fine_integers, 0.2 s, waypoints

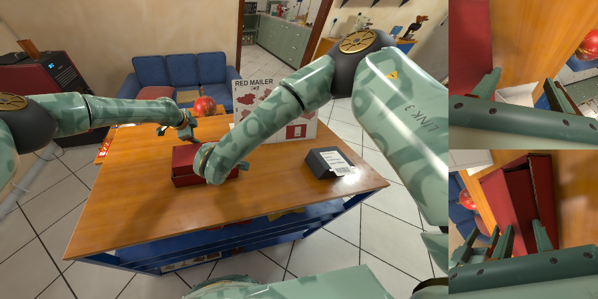R 471 -18 113, 63 2 -78, -78 -2 -63, 34. L 659 36 99, 45 -34 -83, 89 4 46, 77. Base. Head -9 47. Camera 138 -12 532, 68 -10 -73, -15 -99 0
47068,-1782,11296,-18493,18023,-6373,3351,65930,3584,9896,18474,17600,1225,7666,0,0,0,-1508,8171

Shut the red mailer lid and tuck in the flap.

46447,-1814,10537,-20576,20030,-3583,4451,65942,3547,9780,18491,17607,1216,7709,-3,0,1,-1514,8171
